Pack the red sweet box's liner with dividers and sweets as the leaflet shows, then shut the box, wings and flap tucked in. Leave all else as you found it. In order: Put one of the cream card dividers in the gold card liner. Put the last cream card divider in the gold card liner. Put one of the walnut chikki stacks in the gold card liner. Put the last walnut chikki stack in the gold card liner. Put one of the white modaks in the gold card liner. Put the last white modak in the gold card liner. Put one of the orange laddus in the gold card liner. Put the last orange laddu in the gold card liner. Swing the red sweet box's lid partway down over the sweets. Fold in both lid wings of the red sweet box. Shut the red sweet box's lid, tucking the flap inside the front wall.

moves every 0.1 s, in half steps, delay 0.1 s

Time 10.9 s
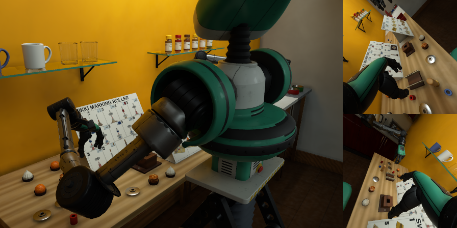C518 R505584539485598491416482448096t515488623i523606624m506606625r490540566l479539560e613548552 L430615482490598514449507414058t515490625i523416626m506417625r490460566l479461559e455592385

L469576553499514514500t500499500i500503500m500504500r500500501l499500500
L472566548499512514500t500494500i500509500m500511500r500500501l500500501
L478552537500508512500t499492500i500512500m501511500
L488530520t500493499i500503499m500502499r500500499l501500500
Lt501482496i500507498m500505498r500500497l500500498
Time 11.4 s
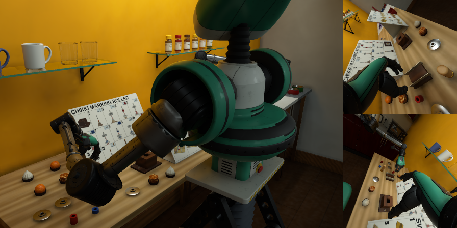C518 R505584539485598491416482448096t515488623i523606624m506606625r490540566l479539560e613548552 L423633495481597515440501420039t515480624i523426626m506428625r490460566l479461560e455595398

L500500500t500499500i500503500m500503500r500499500l500499500
Lt500501501i500502501m500503501r500500501l500500501
Li500497501m500498501
L498502502t501490498i500504499m500504499r500500499l500500499
L491518504500502500500t500497500i500502500m500502500r499500500l500500499
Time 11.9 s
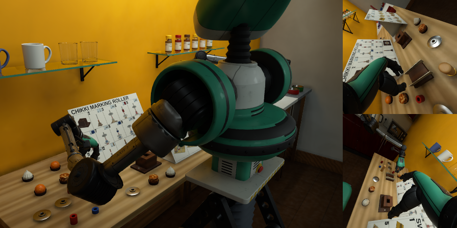C518 R505584539485598491416482448096t515488623i523606624m506606625r490540566l479539560e613548552 L422635496479597516440500420029t515474624i523430625m506430625r490460566l479461560e455595399

L482536507t500491498i500506499m500505499r500500498l500500498
L482554507500502500500t499504501i500499501m500499501r500500501l500500501
L487564504i500501501m500500501
L494564501t500502500i500499500m500500501r500500501l501500501
L498554500t500500501i500502500m500502500
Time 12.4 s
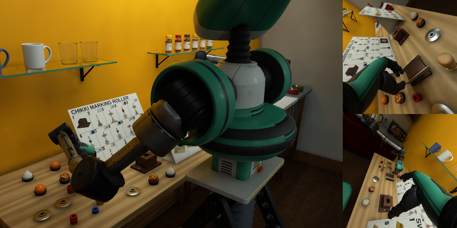C518 R505584539485598491416482448096t515488623i523606624m506606625r490540566l479539560e613548552 L419645497480597516439500421022t515470624i523433626m506433625r490460566l478461559e456596403

L500540500t500499500i500502499m500501499
L500528500t500495499i500504499m500502499r500500498l500500498
L500516498t500497500i500504500m500504500r500500501l500500501
L500508500r500500501l500500501
L500504500500502500500t500499501i500502501m500504501r500500501l500500501
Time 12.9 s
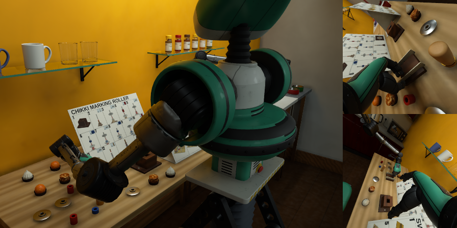C518 R505584539485598491416482448096t515488623i523606624m506606625r490540566l479539560e613548552 L418655497480597516439500421015t515467623i523437625m506436625r490460565l479461559e458598405

Lt500498500i500504500m500504500
Lt500497500i500505500m500505500
L500500500t500496500i500505500m500505500
Li500505500m500505500
Lt500496500i500505500m500505500
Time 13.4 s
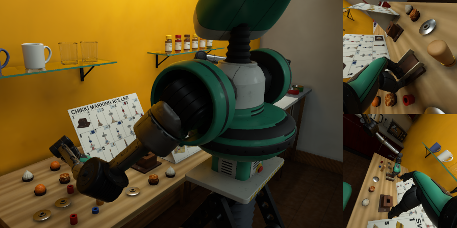C518 R505584539485598491416482448096t515488623i523606624m506606625r490540566l479539560e613548552 L418655497480597516438500421006t515464624i524443625m506443625r490460566l479461560e458598406

Lt500496500i500505500m500505500
Lt500498500
Lt500496499i499502499m500502499
Lt501491496i499504498m500503497r500500497l501500497
L500502498t501487494i499505497m499505496
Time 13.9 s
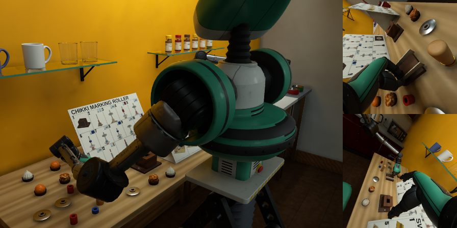C518 R505584539485598491416482448096t515488623i523606624m506606625r490540566l479539560e613548552 L418655498480597516438500421000t515462625i524448626m506448626r490460566l479461560e458598406

Lt501488496r500500497
Lt501488496i498506497m499506497r500500497l501500497
L500498500i498506498r500500497
Lr500500497
L500494500r500500497l500500498
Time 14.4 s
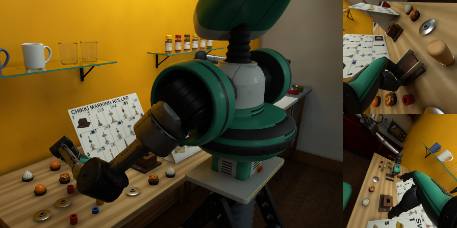C518 R505584539485598491416482448096t515488623i523606624m506606625r490540566l479539560e613548552 L418655497480597516438500421000t515460624i523448625m506448625r490460561l479461555e458598406

L500490500
L500484500
L500480500r500499498l500499498
L500472500
L500466500
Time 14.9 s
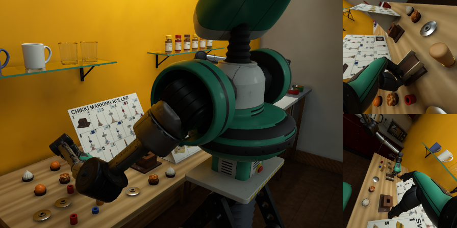C518 R505584539485598491416482448096t515488623i523606624m506606625r490540566l479539560e613548552 L418653497480597516438500421000t515460624i523448625m506448625r490460558l479460553e458598405

L500474500m500506498r499499499l500499499
L500488500
hold
Lr500498499l500499500
R498502500t500502501i501498501m500498500 L500496500
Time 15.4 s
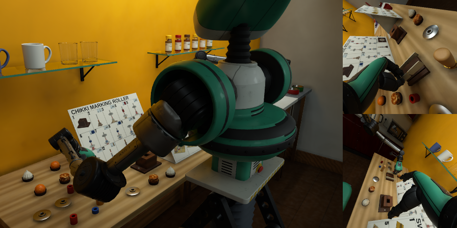C518 R505584539485598491416482448096t515488623i523606624m506606625r490540566l479539560e613548552 L418648497480597516438500421000t515460624i523448625m506448625r490459556l478459551e457597404

R479514492502498500500t500504501i500496501r500500499l500500499 L500472500
R457528481504494501500t500501500i500496501 L502442498
R432544472508492502500t500505501i500495500m500495500 L512422490
R417552465510490502500t500506501i500495500m500493500 L527420479
R410558462510490502500t500507501i500495500m500495500r500500501 L552434461
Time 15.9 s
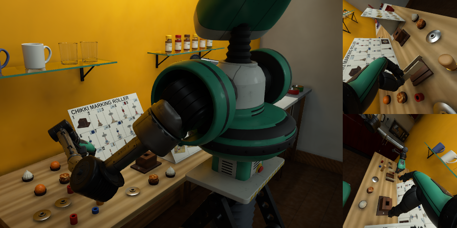C518 R497589536485599493418484445096t515491624i523600625m506603625r490540566l479539559e605555555 L419638497479597516438500421000t515460624i523448625m506448625r490457556l478458551e455595402

R410558462512490502500t500507500i500495500m500494500 L574448445
R410560462512488502500t500504500i500495500m500495500 L589462434
R410560460512488502500t500505500i500494500m500493500 L593466433
R410560460512490502500t500504500i500495500m500490500 L583472439
R410560462511490504500t500506500i500494500m500494500e405528483 L567478450
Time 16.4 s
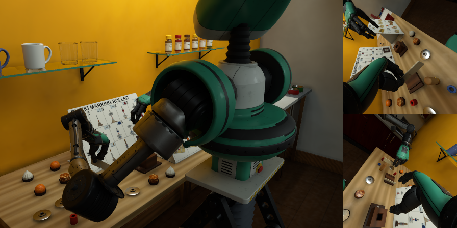C518 R471606526485599501425489435075t515501625i523591625m506592625r490540566l479539559e574572556 L440624482479596516438500421000t515460624i523448625m506448625r490457556l478458551e459594378

R407560463511488504500t500510500i500495500m501491500e407526475 L540488471
R407560463511488504500t500511500i500494500
R410562462512490502500t500510500i500490500m500489500 L502500500
R409562464512490502500t500510500i500488500m500494500
R409560464511488504500t500509500i500489500m500495500
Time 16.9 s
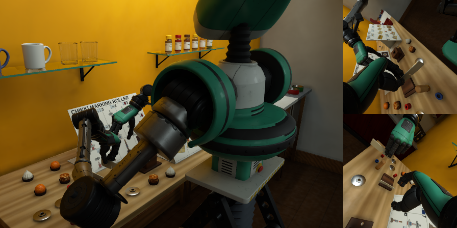C518 R450620518483598508431494427053t515514625i523582625m507581625r490540566l479539559e555577549 L446622477480597516438500421000t515460624i523448625m506448625r490457556l478458551e461593374

R414558462511488504500t500509500i500495500m500495500
R425552467509492504500t500503500i500495500m500495500
R438542473507494504500t500504500i500496500m500495500
R462526486505496503500m500495500
Rt500507498i500497499m500497499r500500499
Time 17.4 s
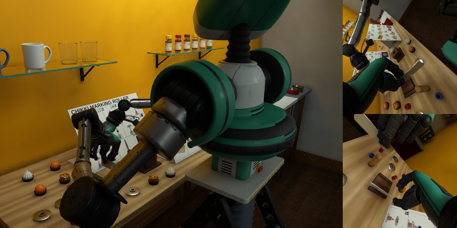C518 R428634509480597515439499421031t515524625i523569625m506571625r490540566l479539559e532580533 L446622477480597516438500421000t515460624i523448625m506448625r490457556l478458551e461593374

R500500502t500501500i500499500m500498500
Rm500499500
R502502500
R500518502
R500536502500498500500r500500501
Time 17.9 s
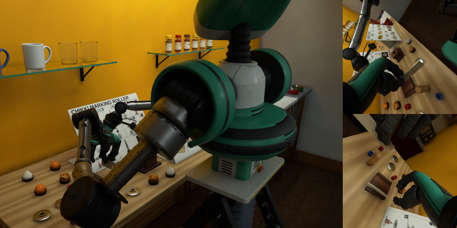C518 R428634509479597516439500421027t515526625i523568625m506568625r490540566l479539559e532580533 L447622477480597516438500421000t515460624i523448625m506448625r490457556l478458551e461593374

R500554502
R502564502500498500500t500502500i500498500m500498500
R502562502t500505499m500499500r500500499
R502552500t500503500m500499500r499500500
R502538500t500502500
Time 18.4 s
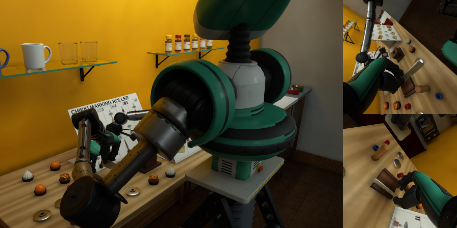C518 R427649510479597515440500420023t515529624i523566625m506567625r490540566l479539559e531585527 L447622477480597516438500421000t515460624i523448625m506448625r490457556l478458551e461593374

R502528498t500505499i500497499m500497499r500500499l500501499
R500516500t500504500i500496500m500496500r500501500l500500501
R500508500t500504500i500496500m500496500l500500501
R500502500t500503501i500497501m500496501r500500501
Rt499504500i500495500m500496500 Lt501489496m500507496
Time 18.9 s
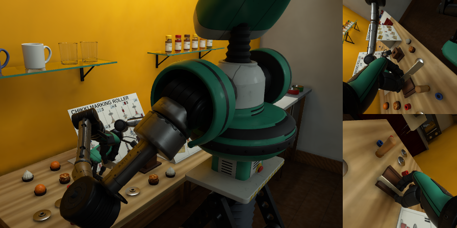C518 R427654510479597515440500420015t516533624i523562625m506563625r490541566l479539560e530587525 L447622477480597516438500421000t515460624i523448625m506448625r490457556l478458551e461593374

R500500500t499505500i500495500m500495500
R500502500t500505500i500494500m500495500
Rt500505500i500495500m500495500
Rt500505500i500499500m500495500
Rm500495500
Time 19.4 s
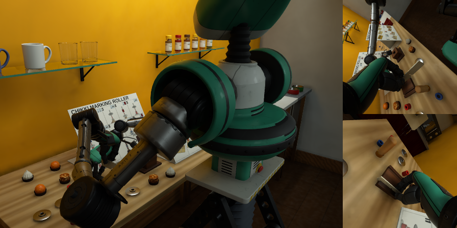C518 R427654510479597515440500420002t515539625i524556626m506556625r490540567l478539560e530587525 L447622477480597516438500421000t515461624i523448625m507449625r490457556l478458551e461593374

Rt500504499i500497499m500499499
Rt501508497i499494498m500497498r500500498l500500498
Rt501513495i499492498m499495497r500500497l501500497
Rt501514495m499494497r500500497
Ri498492497m499493496r500500497l501501497
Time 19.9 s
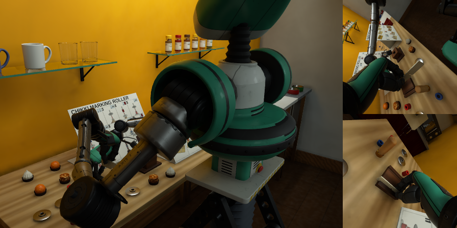C518 R427654510479597515440500420000t515542624i524554626m506555625r490540564l479539558e530587525 L447622477480597516438500421000t515461624i523448625m507449625r490457556l478458551e461593374

Rr500500497
Rm500494497r500500497l501501498
Rt502513495r500500497l500500498
R500494500
R500490500r500501497l500500498
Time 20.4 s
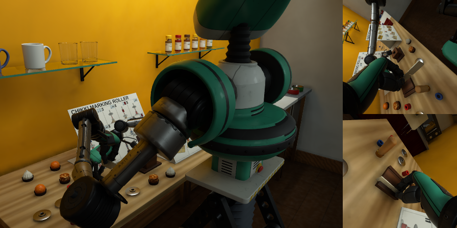C518 R427654510479597515440500420000t515542624i524554626m507554625r490540560l479540554e530587525 L447622477480597516438500421000t515461624i523448625m507449625r490457556l478458551e461593374

R500484500e500490512
R500480500
R500472502r500501498l500501499
R500464500500498500500
R500472500
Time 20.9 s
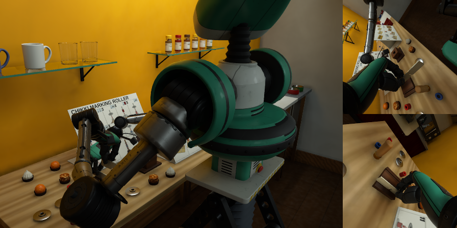C518 R427649510479597515440500420000t515542624i524554626m507554625r490541557l479541552e531585527 L447622477480597516438500421000t515461624i523448625m507449625r490457556l478458551e461593374

Rr499501499l500501499
hold
hold
R500468500
R502438502
R517418505
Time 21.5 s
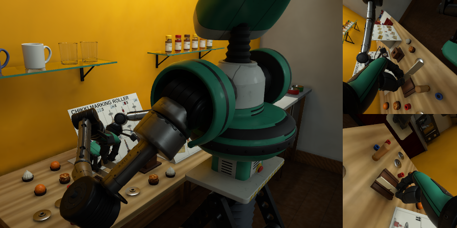C518 R428645510479597515441500419000t515542624i524554626m507554625r490542556l478542551e531583530 L446622477480597516438500421000t515461624i523448625m507449625r490457556l478458551e461593374

R539424510
R566440517
R591462522e583490565
R609478526
R615484527
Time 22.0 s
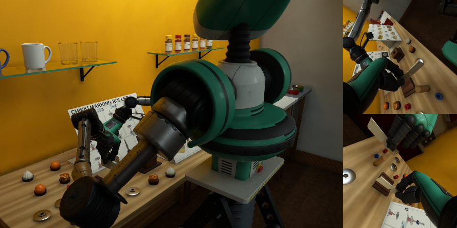C518 R440629513479596516440500420000t515542624i524554626m507554625r490542556l478542551e544579543 L446622477480597516438500421000t515461624i523448625m507449625r490457556l478458551e461593374

R617486527 Lt502488496i499505498
R617486525500500498500
R617486525
R617486527
R617486527500498498500
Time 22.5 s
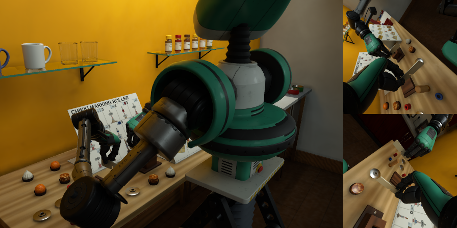C518 R469625519479596516440500420000t515542624i524554626m507554625r490542556l478542551e573576554 L447622477480597516438500421000t516460624i524448625m507449625r490457556l478458551e461593374

R613486526
R600488522
R578492518
R545496509
R517498505
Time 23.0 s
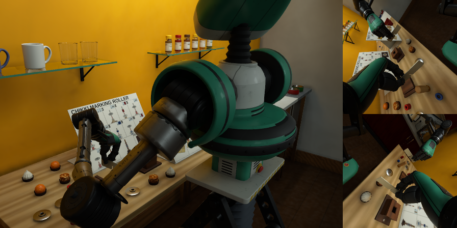C518 R496622524479596516441500419000t515542624i524554626m507554625r490542556l478542551e599565555 L447622477480597516438500421000t516460624i524448625m507449625r490457556l478458551e461593374

R502500502
hold
hold
hold
hold
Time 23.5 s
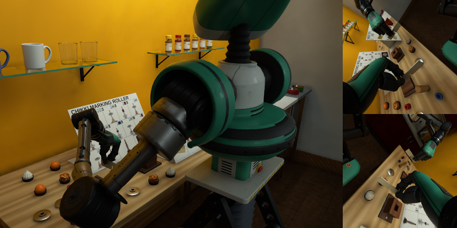C518 R498622525479597515441500419000t515542624i524554626m507554625r490542556l478542551e601564555 L446622477480597516438500421000t516460624i524448625m507449625r490457556l478458551e461593374

B500496500
B500492500
B499487500
B499483500
L504498501 B499478500
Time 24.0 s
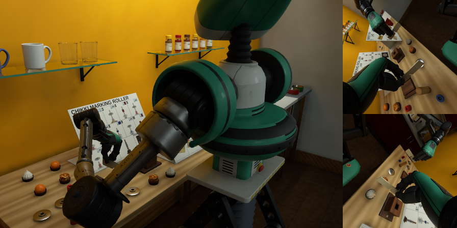C518 R500622528480597515441500419000t515542624i524554626m507554625r490542556l478542551e604564558 L449622479480597516438500421000t516460624i524448625m507449625r490457556l478458551e464593378

B499474500
B498470500
B498467500
B497463500
B497459500
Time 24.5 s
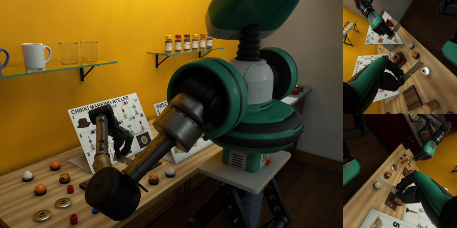C518 R510621539479597515441500419000t515542624i524554626m507554625r490542556l478542551e614564570 L459622490480597516438500421000t516460624i524448625m507449625r490457556l478458551e474593389

B497455500
B498453500
B497450500
B497447500
B497444500
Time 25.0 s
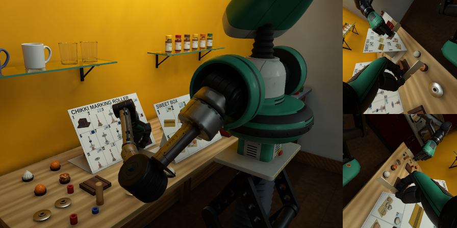C518 R524622555479597515441500419000t515542624i524554626m507554625r490542556l478542551e627564584 L473622506480597516438500421000t516460624i524448625m507449625r490457556l478458551e487593403

B497443500
B496442500
B496440500
B496439500
B496438500
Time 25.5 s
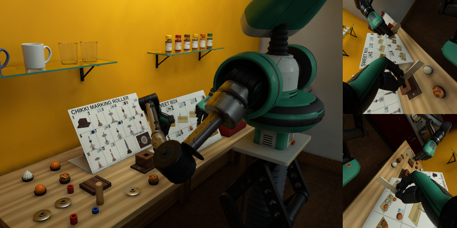C518 R544622577479597515441500419000t515542624i524554626m507554625r490542556l478542551e647564606 L493622528480597516438500421000t516460624i524448625m507449625r490457556l478458551e507593425

B496438500
B497438500
B497439500
B497439500
B496440500
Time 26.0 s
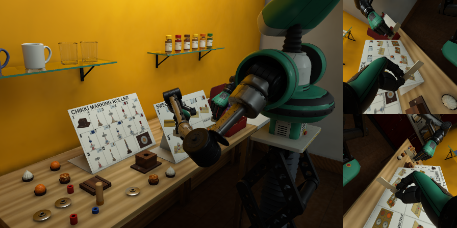C518 R567622603479597515441500419000t515542624i524554626m507554625r490542556l478542551e672564635 L516622554480597516438500421000t516460624i524448625m507449625r490457556l478458551e532593454

B496442500
B496444500
B497445500
B497447500
B497450500
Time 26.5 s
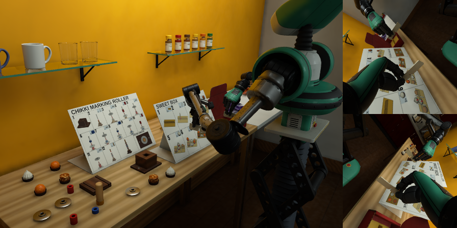C518 R585621622479597515441500419000t515542624i524554626m507554625r490542556l478542551e688564652 L534621574480597516438500421000t516460624i524448625m507449625r490457556l478458551e547593471

B497453500
B498456500
B498459500
B498463499
B498467499
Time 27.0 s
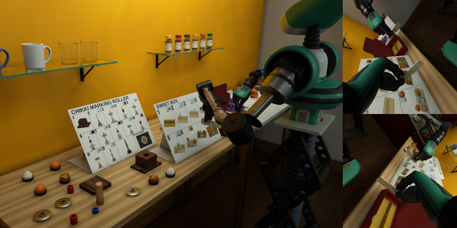C518 R602622642479597515441500419000t515542624i524554626m507554625r490542556l478542551e706564672 L551621593480597516438500421000t516460624i524448625m507449625r490457556l478458551e566593492

B498471500
B498475501
B499479500
B499483500
B499487500
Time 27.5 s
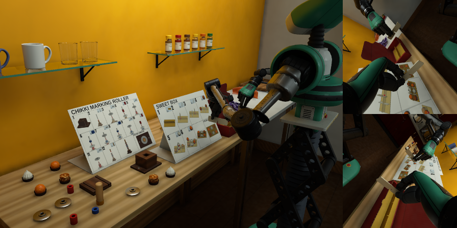C518 R611622651479597515441500419000t515542624i524554626m507554625r490542556l478542551e713564680 L559621603480597516438500422000t516460624i524448625m507449625r490457556l478458551e573593500

B499492500
hold
hold
Rt503513495r500501500
hold
